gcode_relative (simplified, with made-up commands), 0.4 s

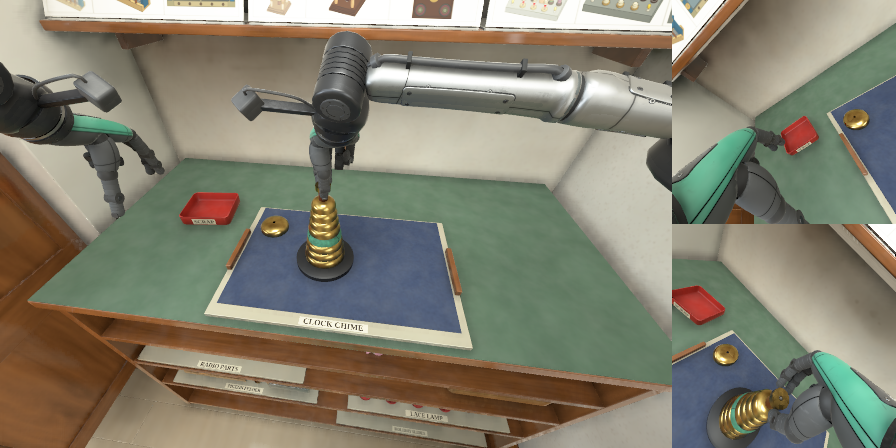R 557 -5 215, -1 0 -100, 100 5 0, 29, tips 17 26 124, 23 70 125, 6 69 125, -9 40 61, -21 39 55. L 537 301 233, 0 1 -100, -100 0 0, 96, tips 15 12 123, 24 -105 124, 6 -106 125, -10 -40 66, -21 -39 60. Base. Camera 163 -5 482, 73 -4 -68, -5 -100 1

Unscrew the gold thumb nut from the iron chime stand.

T1 G91 G1 X-1.0 Y1.3 Z0.5 A-0.1 B-0.2 C-43.7 S21.4
T1 M100 (thumb) -1.1 5.6 0.0
T1 M100 (index) 0.0 -5.1 0.8
T1 M100 (middle) 0.2 -5.8 0.0
T1 M100 (ring) -1.0 0.0 3.3
T1 M100 (little) 0.0 0.0 3.3
